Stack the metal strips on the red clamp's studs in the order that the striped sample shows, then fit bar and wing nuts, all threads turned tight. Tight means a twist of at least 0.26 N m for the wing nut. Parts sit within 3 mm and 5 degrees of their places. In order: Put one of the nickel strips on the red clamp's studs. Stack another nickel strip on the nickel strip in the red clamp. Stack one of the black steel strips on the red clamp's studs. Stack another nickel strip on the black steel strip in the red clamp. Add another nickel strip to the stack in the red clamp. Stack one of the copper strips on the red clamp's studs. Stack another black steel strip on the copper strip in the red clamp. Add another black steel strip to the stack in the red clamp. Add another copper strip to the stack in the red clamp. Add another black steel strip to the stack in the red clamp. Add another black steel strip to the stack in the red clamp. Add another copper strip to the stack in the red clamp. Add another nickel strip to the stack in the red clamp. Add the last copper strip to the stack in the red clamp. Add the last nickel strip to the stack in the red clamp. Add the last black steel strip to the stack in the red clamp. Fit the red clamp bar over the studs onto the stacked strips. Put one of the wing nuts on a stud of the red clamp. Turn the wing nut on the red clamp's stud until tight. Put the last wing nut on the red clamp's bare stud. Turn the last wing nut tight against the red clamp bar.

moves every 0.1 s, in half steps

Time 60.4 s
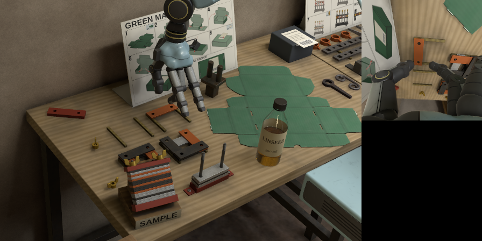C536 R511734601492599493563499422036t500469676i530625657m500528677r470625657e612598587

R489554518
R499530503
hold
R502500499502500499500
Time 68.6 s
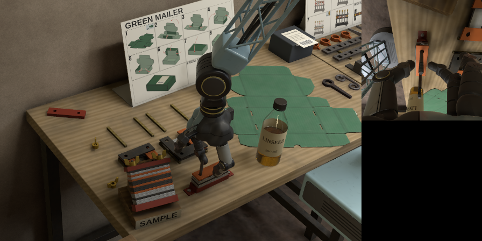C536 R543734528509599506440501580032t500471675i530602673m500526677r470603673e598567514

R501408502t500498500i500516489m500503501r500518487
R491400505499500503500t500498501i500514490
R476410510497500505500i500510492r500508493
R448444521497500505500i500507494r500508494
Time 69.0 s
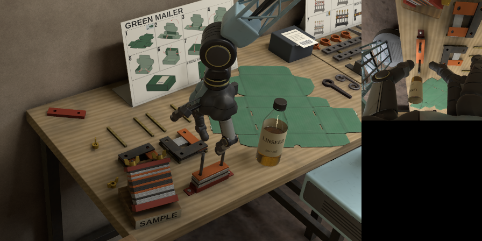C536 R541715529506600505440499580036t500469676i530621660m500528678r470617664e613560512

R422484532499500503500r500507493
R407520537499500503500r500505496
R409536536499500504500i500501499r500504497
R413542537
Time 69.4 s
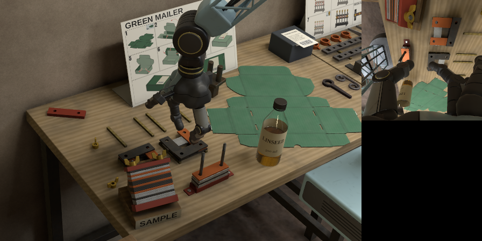C536 R523716536503600504441499580037t500468676i530624657m500528678r470624657e602565516

R411544537499500504500
R409544538499500504500
R413542537500500506500
R418548533500500506500
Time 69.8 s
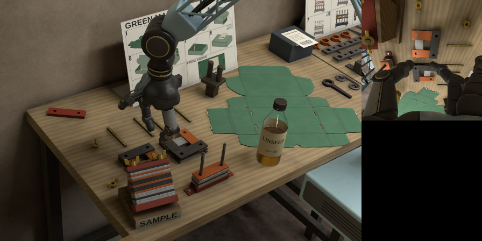C536 R505725544501600503441498580037t500468676i530624657m500528678r470623658e586575523

R425554529500500506500
R450552520
R476544510499500504500
R495526504
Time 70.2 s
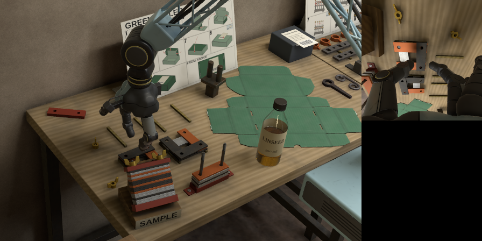C536 R494734548500600503441498580037t500468676i530624657m500528678r470623658e575585528

hold
hold
hold
R500500500
hold
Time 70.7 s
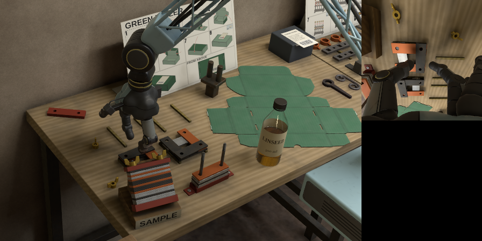C536 R494736549498600503441497580037t500468676i530624657m500528678r470623658e575585528

hold
R501518497501498502500
R501536496
R501542497
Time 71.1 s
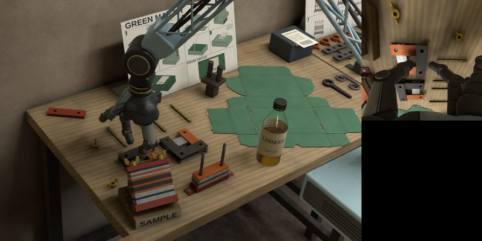C536 R493741548497600503440496580037t500468676i530624657m500528678r470623658e573587528

R500532500t500502500m500499501
R502518499t500506500m500496501
R500506500t500509500m500492500
R500502500t500505500m500494500
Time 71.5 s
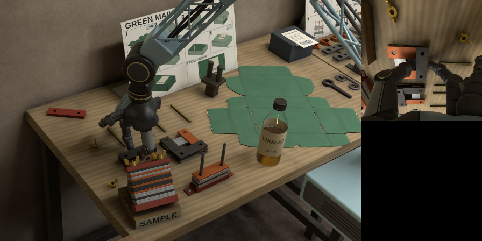C536 R494745548497600503440496580027t500474676i530624657m500524678r470623658e571589529

R501502502t500501500m500498500
Rt500510496i500497503m500483494r500499500
Rt500521491i500494505m500468485r500496503
Rt500529487i500493506m500457477r500493506
R500500500i500492506r500494505
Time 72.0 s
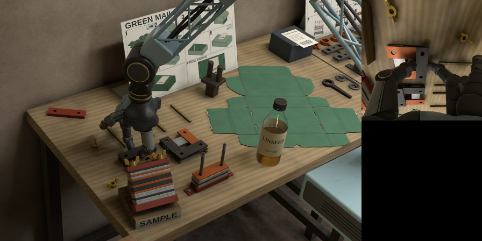C536 R494745548497600503440496580023t500476675i530619661m500522678r470616665e571589529

R500496500i500492506r500495504
R500480500i500492506r500495503
R502458499i500492505r500496503
R508428498i500492505r500497502
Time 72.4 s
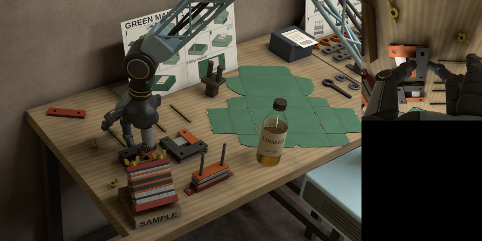C536 R494743548497600503440496580023t500476675i530611668m500522678r470610669e573587528

R516410493i500492505r500495503
R537412484i500492505r500498501
R560426476i500492504r500498501
R579446470i500495502r500497502
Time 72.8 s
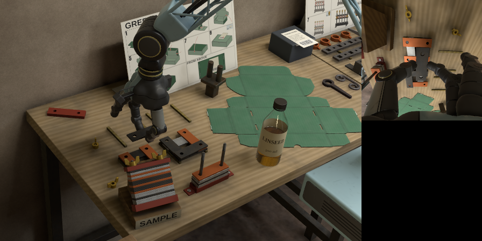C536 R501724545497600503440496580023t500476675i530600674m500522678r470606671e586575524

R589464465i500497501r500496502
R593476463i500497501
R595478463
R595478463r500497501
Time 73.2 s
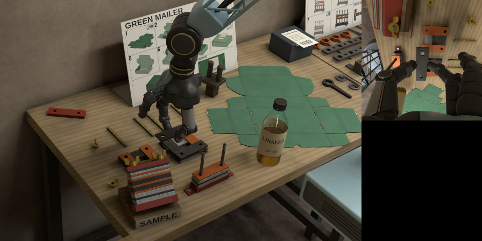C536 R520718537497600503440495580023t500476675i530596676m500522678r470602673e602565518

R595480461
R593484463r500496502
R588492465r500496502
R560510476
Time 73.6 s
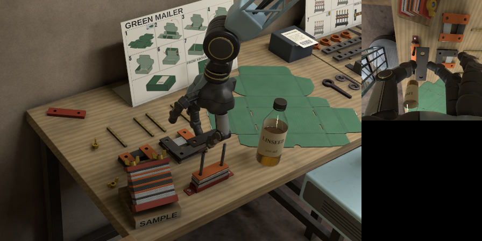C536 R539714530496600503440495580023t500476675i530595676m500522678r470598675e617558512

R530528488
R508526498
hold
hold
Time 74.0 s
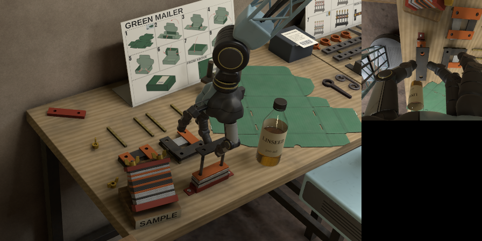C536 R543719528497600503440496580023t500476675i530595676m500522678r470596676e616559512

hold
hold
hold
hold
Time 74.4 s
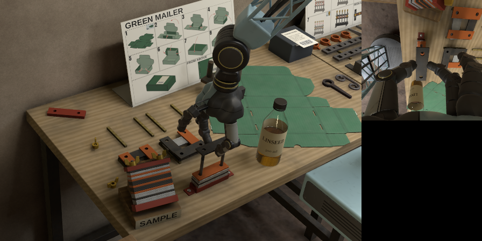C536 R543718528497600503440496580023t500476675i530595676m500522678r470596676e616559512

R500502500501500497500
R499506498
R499514498
R500532500
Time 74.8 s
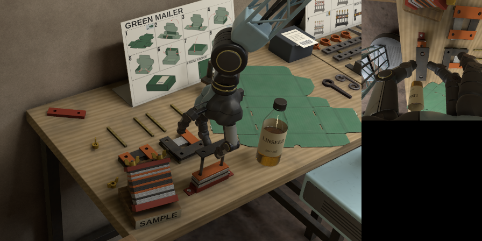C536 R543721528499600504440496580023t500476675i530595676m500522678r470596676e614559512

R501550502
R500564500
R500566500
R502554499501500502500
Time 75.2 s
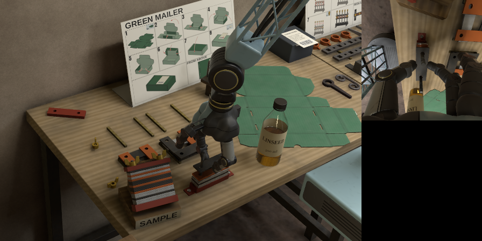C536 R543734528499600503440497580023t500476675i530595676m500522678r470596676e603564515

R502538499t500521491m500467485r500499500
R502518499t500507497m500488496
R501506502t500499500m500500501r500501500
Rm500501500r500501500
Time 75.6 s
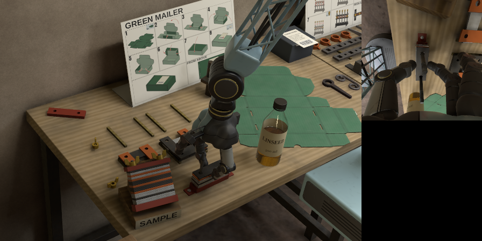C536 R543738528498600504440496580026t500474675i530595676m500524679r470596676e599566516

hold
Rt500499500m500500499
R500500500t500497500m500502500
Rt500496500m500503500
hold
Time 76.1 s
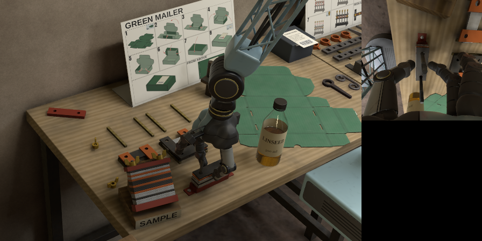C536 R543738528498600504440496580033t500471676i530595676m500527678r470596676e599566516

R500498500i500512494m500502500r500512494
R500480500i500520489r500517490
R500458500t500499500i500520488m500501500r500516490
R501428502i500516489r500512491
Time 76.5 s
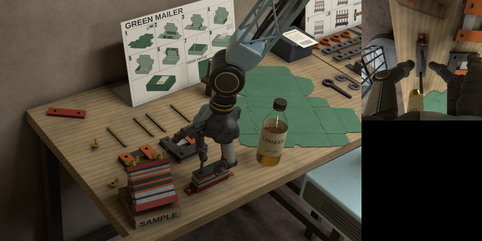C536 R543732528498600504440496580035t500470676i530615665m500528678r470613667e603564515

R499406509i500511492r500512490
R486418534i500507494r500510492
R471448566497498499500
R459494589i500503497
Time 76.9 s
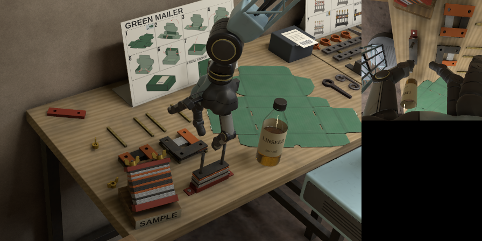C536 R539717537498600503439496579036t500469676i530621660m500529678r470624657e614560515

R459528593i500504496
R466558583
R470576569
R481574546503498501500i500503497
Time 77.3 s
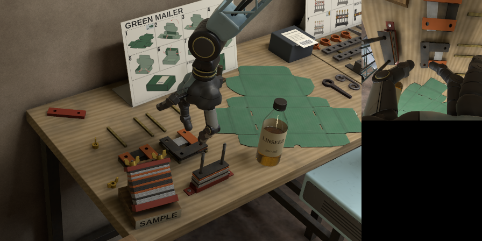C536 R533728552499600502439498579036t500469676i530622660m500529678r470624657e601567526

R492562521
R498536507r500500499
R500516500
Ri500503497r500501499
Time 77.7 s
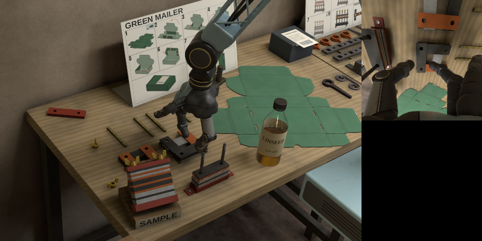C536 R531737555498600503438497579036t500469676i530621660m500529678r470624657e594572530

hold
hold
R504518505500496500500i500503497
R507536508498492501500
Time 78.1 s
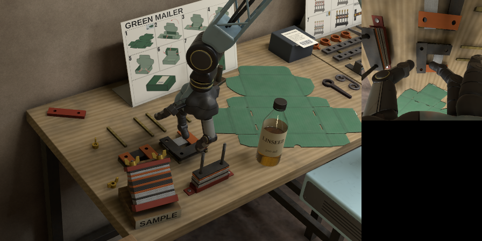C536 R532739555498600503437496578036t500469676i530619662m500529678r470625657e594572530

R506540506i500503497
R503530503500496500500t500501500i500506495m500498500
R502518499t500505500m500494500
R500508500t500508500
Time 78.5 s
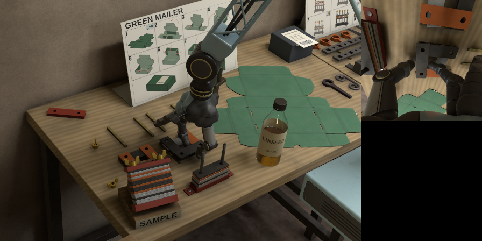C536 R532745556498600503435497576030t500472676i530623659m500525678r470625657e590576533

R500502500t500506500m500494500
R502502499t500499500m500498500
R500502500t500509497i500499501m500483494r500497503
Rt500520492i500495504m500467485r500493506
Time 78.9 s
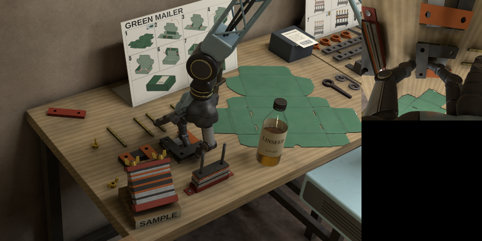C536 R532745556498600503435497576025t500474676i530624658m500522678r470624658e589576533

Rt500528487i500491507m500457477r500493506
Ri500492506m500459478r500492506
R500496500t500528488i500492506m500458478r500492506
R500480500i500492505r500492506
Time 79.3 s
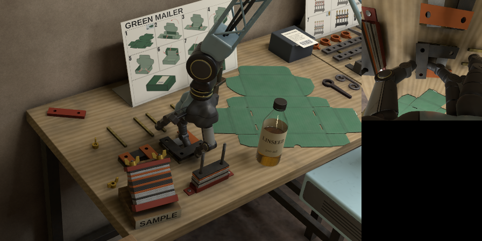C536 R532745556498600503435497576023t500475675i530613666m500522678r470614666e589576533

R502458499500502500500i500492505m500458477r500492505
R503430495i500492505r500492505
R506412487500502500500i500492505r500492505
R514408470500504500500i500492505r500492505
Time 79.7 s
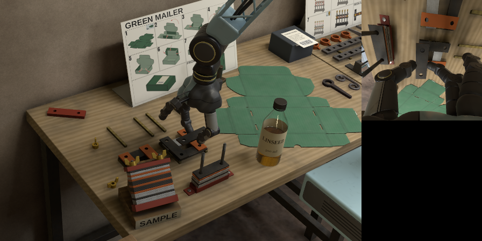C536 R533730554498600503436496577023t500475675i530603672m500522678r470604672e599569529

R524418450i500492504
R531434433500504500500
R535448421499504498500
R538462416497504499500i500497501
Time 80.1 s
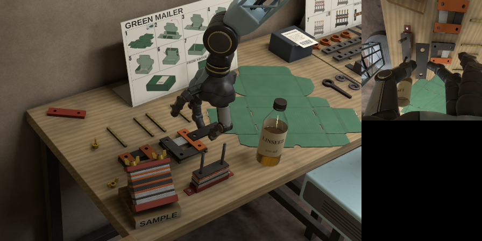C536 R540716540498600503439496579023t500475675i530597675m500522678r470599675e613560518

R537476419
R528502445499502498500
R514524470499502498500
R503524491
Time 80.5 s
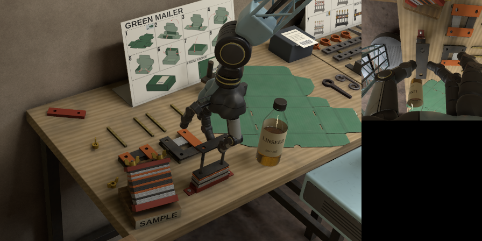C536 R544718529498600503440496580023t500475675i530595676m500522678r470599675e618558512

hold
hold
hold
R500504500499500503500
